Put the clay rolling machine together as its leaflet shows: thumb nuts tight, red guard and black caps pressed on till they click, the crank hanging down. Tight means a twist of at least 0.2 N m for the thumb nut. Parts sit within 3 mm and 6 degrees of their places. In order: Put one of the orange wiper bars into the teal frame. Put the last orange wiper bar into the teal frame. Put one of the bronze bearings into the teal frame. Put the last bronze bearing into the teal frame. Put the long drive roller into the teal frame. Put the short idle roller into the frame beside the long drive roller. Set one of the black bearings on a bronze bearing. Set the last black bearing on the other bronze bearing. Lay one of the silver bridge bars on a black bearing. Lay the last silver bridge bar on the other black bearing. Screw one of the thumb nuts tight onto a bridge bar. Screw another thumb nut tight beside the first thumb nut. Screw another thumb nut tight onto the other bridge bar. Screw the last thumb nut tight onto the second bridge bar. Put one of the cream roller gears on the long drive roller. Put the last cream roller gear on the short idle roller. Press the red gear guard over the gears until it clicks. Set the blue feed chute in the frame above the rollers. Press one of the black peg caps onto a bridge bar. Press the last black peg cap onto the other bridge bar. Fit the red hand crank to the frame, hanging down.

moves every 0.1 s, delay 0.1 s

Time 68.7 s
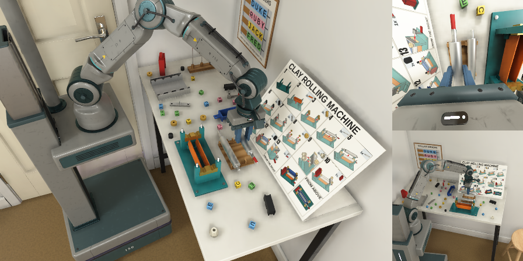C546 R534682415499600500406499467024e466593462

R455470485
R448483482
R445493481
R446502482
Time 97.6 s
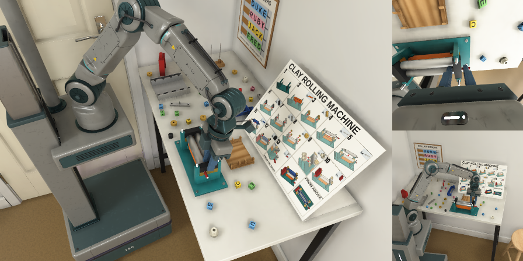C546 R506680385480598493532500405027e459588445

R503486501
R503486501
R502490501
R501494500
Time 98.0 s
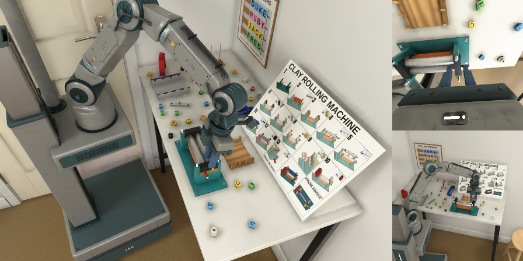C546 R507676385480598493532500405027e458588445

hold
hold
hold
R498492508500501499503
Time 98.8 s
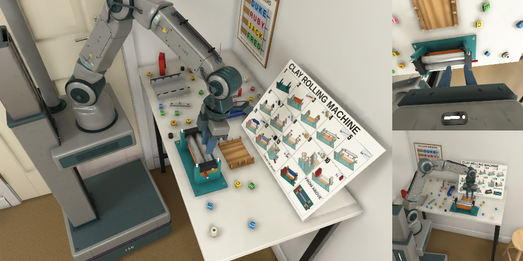C546 R504670396483598494528499404030e451582450

R483499559501506497500e466480525
R483500558500506497500
R484500559500506498500
R483499559501506497500
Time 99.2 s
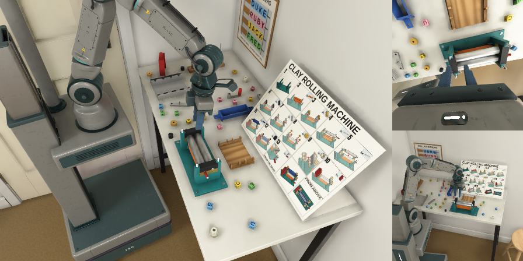C546 R496669422488599495519498402030e436573460

R483500558501505497500
R483500559501505497500
R483500559501506497500
R483500558502506497500
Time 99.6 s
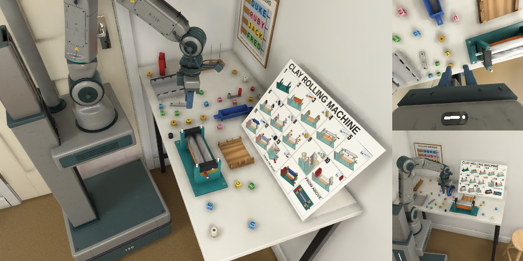C546 R489669447492600496511497401030e420568463

R484502557501506498500
R485513555501506498500
R487525549502506497500
R490536535502506497500
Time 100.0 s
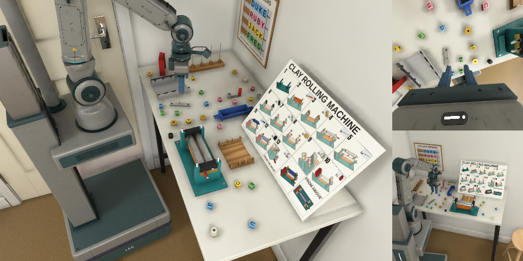C546 R482673471496600498502498400030e411567463

R494541521501506497500
R498534510
R499521503
R500510500501500500500
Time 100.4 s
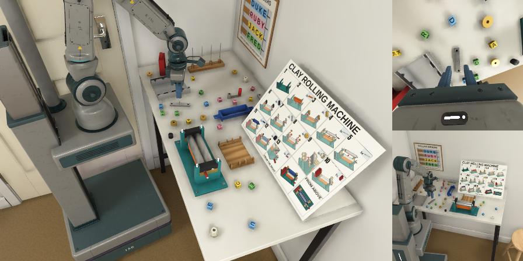C546 R480688479499600499496499400030e417568468

hold
hold
hold
R500508499
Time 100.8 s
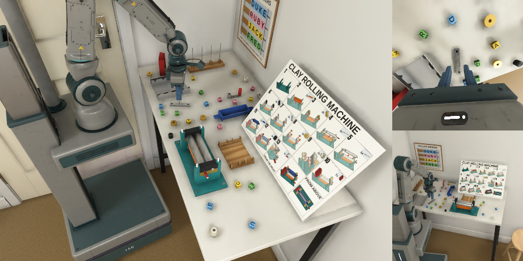C546 R480690479499600500496500400030e419568469

R500516499
R501520500
R501519500
R500516500
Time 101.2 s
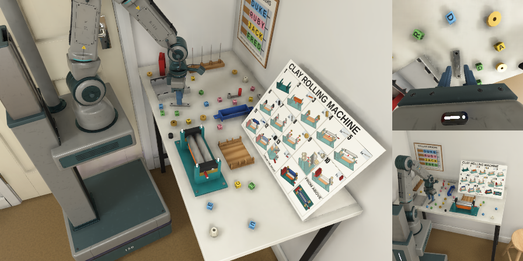C546 R480696479499600500496500400030e423570472

R499512500
R500507500
hold
hold
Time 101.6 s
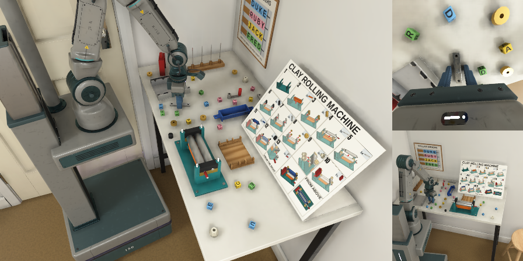C546 R480701479499600500496500400030e428571474

R500500500500500500470
hold
R500500500
hold
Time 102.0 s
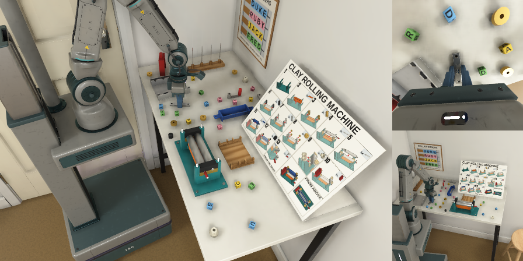C546 R480701479499600500496500400015e428571474

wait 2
R500490500
R500480498500499500500
R501468493500497500500
R503459487500495500500
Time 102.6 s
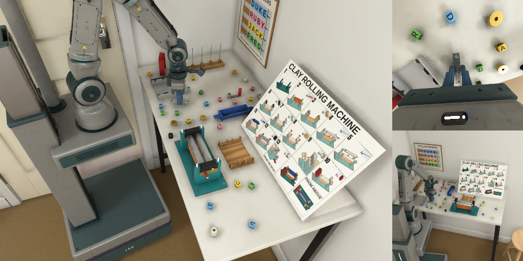C546 R480695478499600500497500400015e425570472

R505452480500492500500
R506451473500491500500
R509459462500490500500
R511470452500490500500
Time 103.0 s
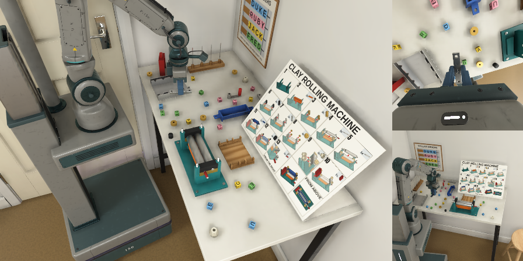C546 R482675469500600500509500400015e411567463

R513483445499491501500
R513491442499492501500
R514497441499492500500
R514499441500492499500
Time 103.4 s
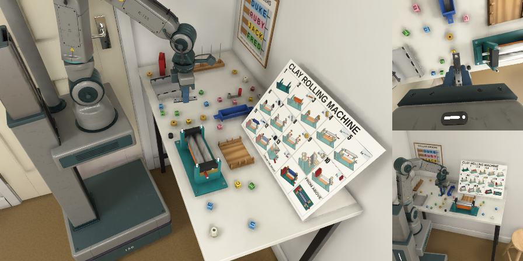C546 R488668445499600500522501402015e412567460

R513500444500493500500
R511502451499493500500
R507507469
R503511486
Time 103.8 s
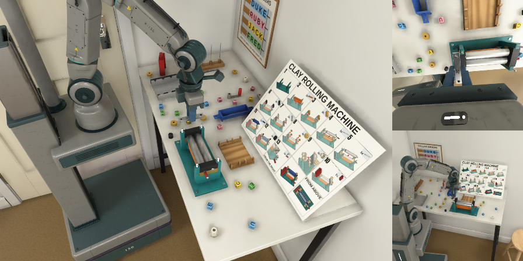C546 R493669423499600500532501405015e423569459

R501508496
R500503500500499500500
R500500500
hold
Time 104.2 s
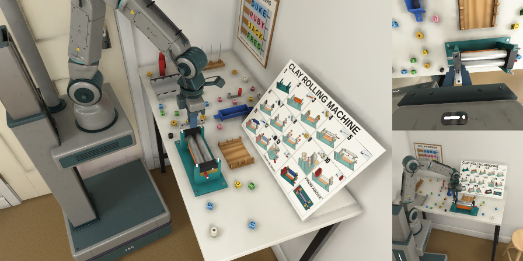C546 R493672421499600500533500406015e427570459

hold
R500502501
R500504501
R500505500
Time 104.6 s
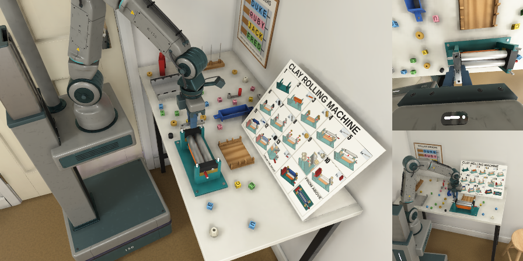C546 R493672421499600500533501406015e427570459

R500505500
R500505500
R500505500
R500504500
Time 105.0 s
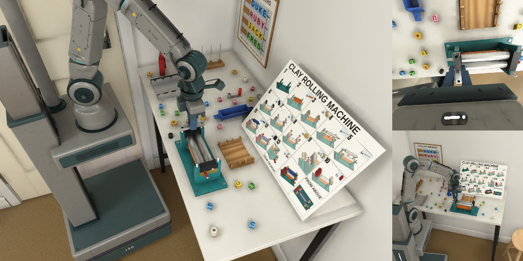C546 R493675421499600500533501406015e429570459

R500504500
R500505500
R500505500
R500505500
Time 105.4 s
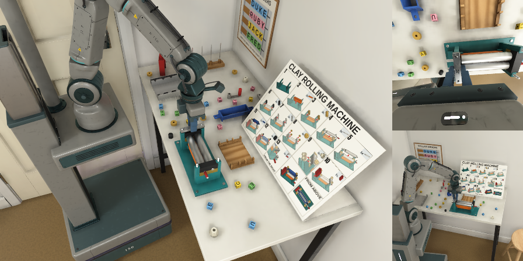C546 R493677421499600500533501406015e430571459

R500504500
hold
R500501500
hold
hold
R500500500
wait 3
R500500500500500500515
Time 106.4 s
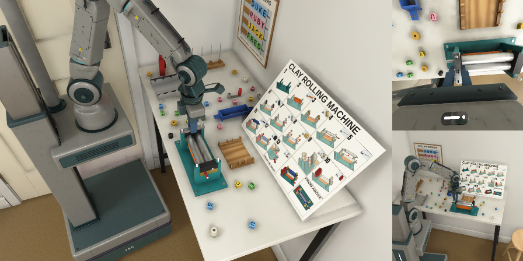C546 R493678421499600500533501406015e431571459

R500500500500500500509
hold
hold
R500497500
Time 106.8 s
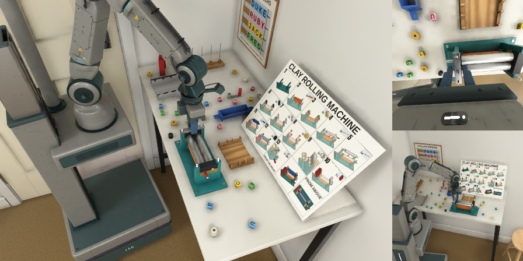C546 R493678421499600500533501406024e431571459

R500491500
R500487500
R500487500
R500491500
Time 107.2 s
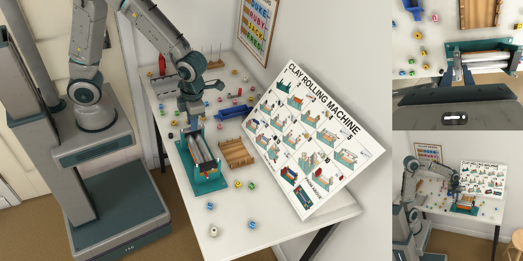C546 R493674421499600500533500406024e429571459

R500496500
hold
hold
R506492505500507500531
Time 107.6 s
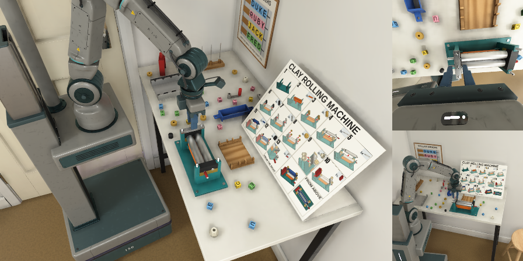C546 R494672421499600500533501406024e428570459

R514484511500514500500
R527486522500519500500
R538494531500523500500
R544499537500525500500
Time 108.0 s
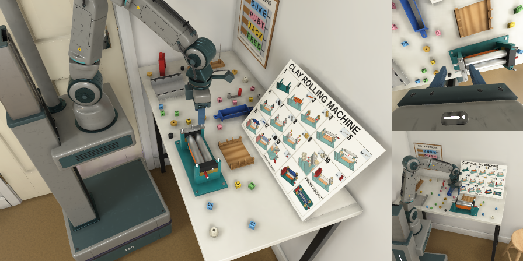C546 R502667428499600500511500401055e429571461

R545500538500526500500
R545500537500526500500
R545501537500526500500
R545500538500526499500
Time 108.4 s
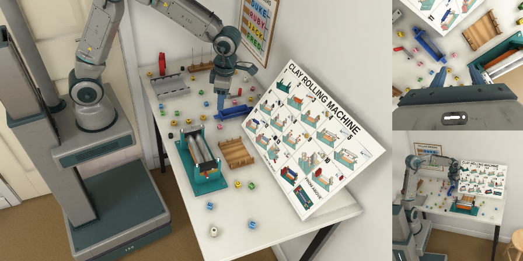C546 R521667444498600499473499404055e442577469

R545500538500527499500
R545500537500527499500
R546501537500526500500
R545503537500526500500
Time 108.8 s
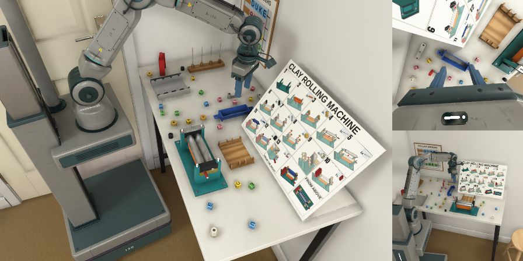C546 R541667460499600499438498422055e456587478

R544507536500526499500e534539517
R539519532501528499500e532541515
R533533528501530499500
R524541518500528499500
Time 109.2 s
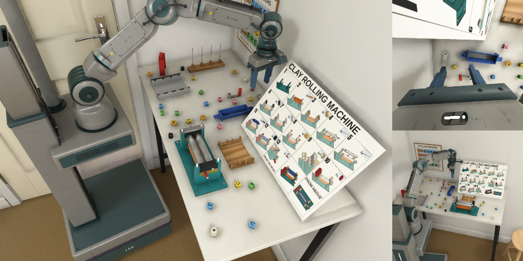C546 R558673475499600499412498453055e471604486

R515541511500522499500
R506531505500512499500
R502520501
R500509499
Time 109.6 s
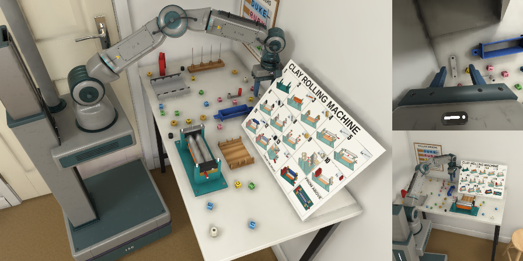C546 R564688480499600499403499478055e478616489

R500503499
hold
hold
R500507500
R500516500
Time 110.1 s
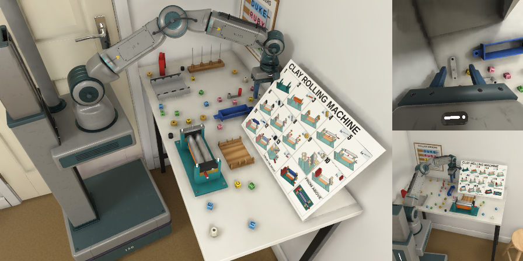C546 R564689479499600499403499478055e478616489

R500521500
R500520500
R500516500
R500511500
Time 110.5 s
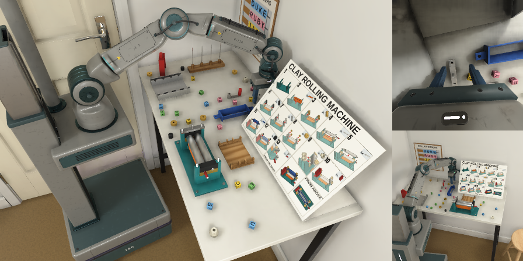C546 R564697479499600499403499478055e479619490

R500506500
hold
hold
R500500500501500500460
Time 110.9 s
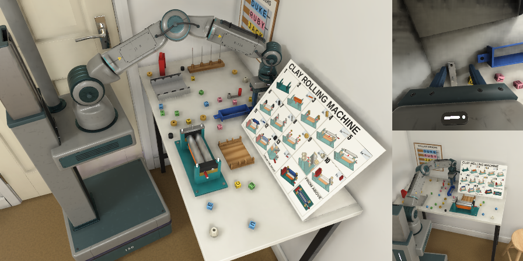C546 R564700480499600499403499477055e480620490

R500500500501500500460
R500500499500500500462
hold
R500500500
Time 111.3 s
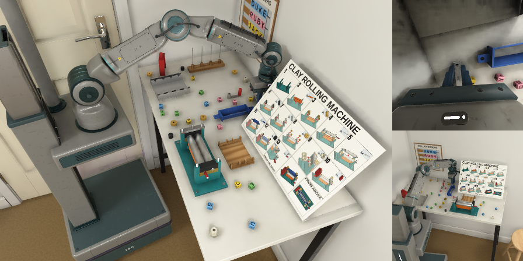C546 R564700479499600500403499477016e480620490

hold
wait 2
R499491500
R497480498500499500500
R487471493500493500500
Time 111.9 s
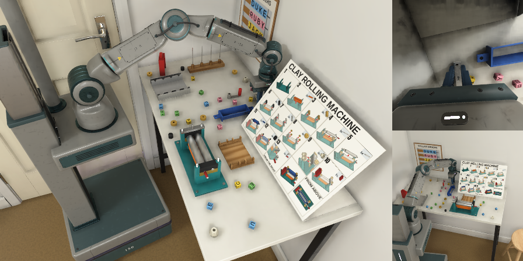C546 R564698479499600499403499477015e479619490

R475467487500486500500
R466462483500481500500
R462458481500479501500
R460457480500478501500
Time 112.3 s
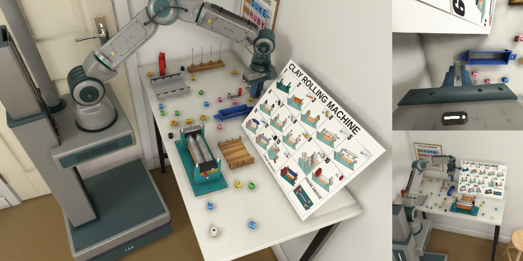C546 R553683474500600500410500457015e471605489

R460458479500477501500e462460489
R460462473500474501500
R462468465500471501500
R466476456500472500500
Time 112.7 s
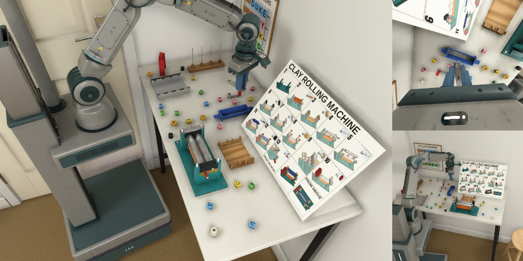C546 R536667463499600500432500427015e455587483

R470484450500475500500
R474491445499479501500
R477495443499480501500
R478497443500479500500
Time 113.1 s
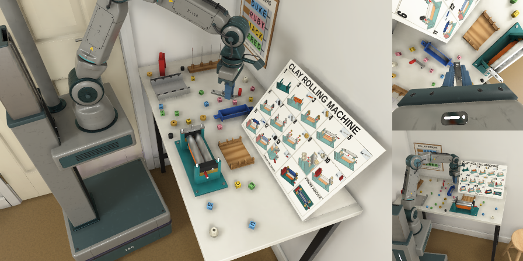C546 R523661441499600500461500408015e445578471

R479499443500479500500
R481501442500479500500
R483504442500478500500
R486507441499477500500
